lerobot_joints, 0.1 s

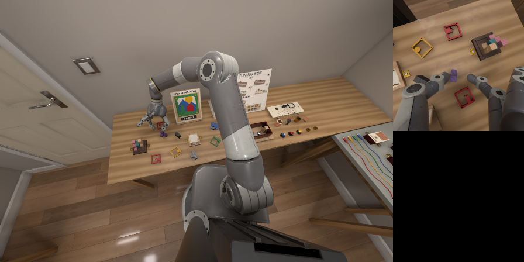R joints -18 55 36 85 -29 72 -53, 412 449 107, -42 10 -90, 13 99 4, 39, tips 0 -32 176, 30 121 160, 0 30 178, -30 124 157. Torso joints 790. Base. Camera 5 163 841, 48 4 -87, 9 -100 0
{"j1.pos": -18.4, "j2.pos": 55.2, "j3.pos": 36.3, "j4.pos": 84.6, "j5.pos": -29.0, "j6.pos": 71.9, "j7.pos": -52.7, "grip.pos": 25, "thumb_x.pos": 0.0, "thumb_y.pos": -32.1, "thumb_z.pos": 175.9, "index_x.pos": 30.3, "index_y.pos": 121.3, "index_z.pos": 160.0, "middle_x.pos": 0.0, "middle_y.pos": 29.8, "middle_z.pos": 178.3, "ring_x.pos": -30.3, "ring_y.pos": 124.3, "ring_z.pos": 156.9, "t1.pos": 790.0, "forward.pos": 0.0, "left.pos": 0.0, "turn_left.pos": 0.0}

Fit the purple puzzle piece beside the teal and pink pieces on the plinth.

{"j1.pos": -17.1, "j2.pos": 55.3, "j3.pos": 35.8, "j4.pos": 86.1, "j5.pos": -27.4, "j6.pos": 68.9, "j7.pos": -50.1, "grip.pos": 26, "thumb_x.pos": 0.0, "thumb_y.pos": -32.2, "thumb_z.pos": 175.9, "index_x.pos": 30.3, "index_y.pos": 125.1, "index_z.pos": 156.2, "middle_x.pos": 0.0, "middle_y.pos": 30.5, "middle_z.pos": 178.2, "ring_x.pos": -30.3, "ring_y.pos": 124.6, "ring_z.pos": 156.7, "t1.pos": 789.9, "forward.pos": 0.2, "left.pos": 0.0, "turn_left.pos": 0.0}
